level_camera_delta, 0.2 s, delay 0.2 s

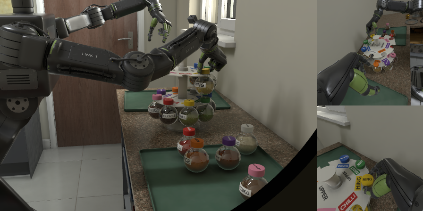R 180 235 1244, -27 83 49, 88 0 48, 22, tips 15 20 124, 15 69 125, 6 45 63, -10 43 55, -22 42 51. L -7 150 1541, -22 94 -26, -76 0 66, 48, tips 15 -4 124, 15 -89 126, 7 -43 74, -10 -40 66, -22 -39 59. Base. Camera 489, 0 29 96, 100 0 0

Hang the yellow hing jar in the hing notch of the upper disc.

R504503505500500499485t502520495i503482495m500499500r500500500l500500500 L499499499500500500499t500501500i500499500m500500499r500500500l501500499 B500500500
